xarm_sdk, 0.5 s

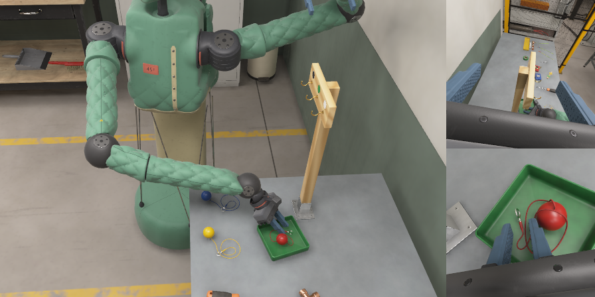R 669 521 29, 24 65 -72, 94 -35 0, 25. L 392 581 718, 90 22 -38, 21 -98 -8, 110. Camera 1574 377 1279, -71 -6 -70, -10 99 2
right.set_servo_cartesian([668.8, 521.2, 28.8, 179.8, -43.9, 69.8])
right.set_gripper_position(190)
left.set_servo_cartesian([392.3, 581.1, 718.0, -168.6, -67.2, 1.5])
left.set_gripper_position(850)

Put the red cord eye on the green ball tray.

right.set_servo_cartesian([657.8, 491.1, 100.1, 179.9, -43.9, 69.8])
right.set_gripper_position(409)
left.set_servo_cartesian([392.3, 580.6, 718.1, -168.4, -67.3, 1.3])
